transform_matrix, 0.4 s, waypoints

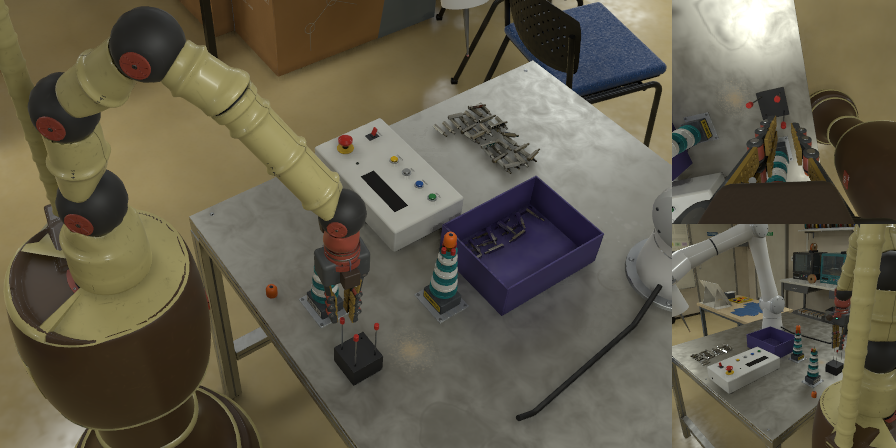R 413 -273 180, 0 0 -100, -100 -1 0, 23. Base. Camera 39 -1154 1498, 25 62 -74, 92 -39 -1
matrix: 0.007 -1.000 -0.001 0.413 -1.000 -0.007 0.002 -0.273 -0.002 0.001 -1.000 0.180; gripper: 0.023
base: 0.000 0.000 0.000

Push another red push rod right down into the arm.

matrix: 0.004 -1.000 -0.001 0.414 -1.000 -0.004 0.004 -0.272 -0.004 0.001 -1.000 0.175
